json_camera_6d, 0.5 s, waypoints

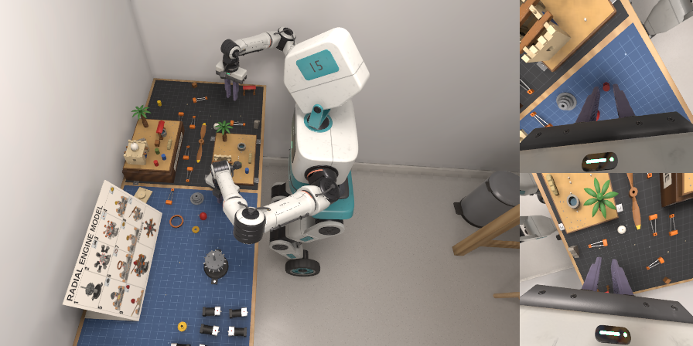R -129 -358 1561, -5 52 85, -89 -41 21, 24. L -148 124 1406, -4 52 85, 84 48 -25, 33. Base. Camera 1314, 4 -52 -85
{"right": {"position": [-0.129, -0.358, 1.561], "rotation": [-0.456, 0.747, -0.484, -0.889, -0.410, 0.205], "gripper": 0.024}, "left": {"position": [-0.148, 0.124, 1.406], "rotation": [0.538, -0.706, 0.460, 0.842, 0.478, -0.250], "gripper": 0.033}, "base": [0.000, 0.000, 0.000]}

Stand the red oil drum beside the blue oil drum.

{"right": {"position": [-0.129, -0.358, 1.561], "rotation": [-0.456, 0.747, -0.484, -0.889, -0.410, 0.205], "gripper": 0.024}, "left": {"position": [-0.150, 0.138, 1.431], "rotation": [0.539, -0.706, 0.460, 0.841, 0.480, -0.250], "gripper": 0.033}, "base": [0.000, 0.000, 0.000]}
